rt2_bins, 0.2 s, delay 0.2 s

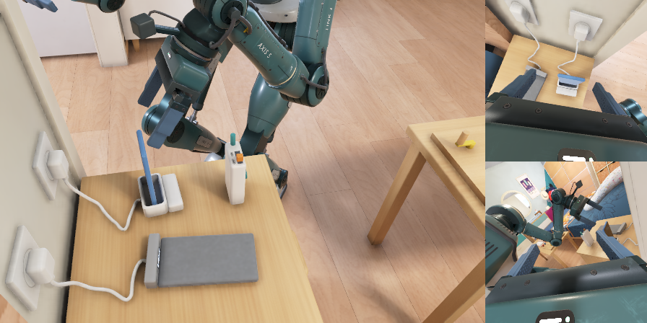R 353 -130 326, -1 100 -7, 93 -2 -36, 110. L 470 152 218, 51 -30 -81, -62 -78 -10, 110. Camera 792 524 615, -59 -36 -72, -55 84 3

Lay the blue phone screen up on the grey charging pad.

0 128 128 128 128 128 128 0 129 125 124 130 142 130 0
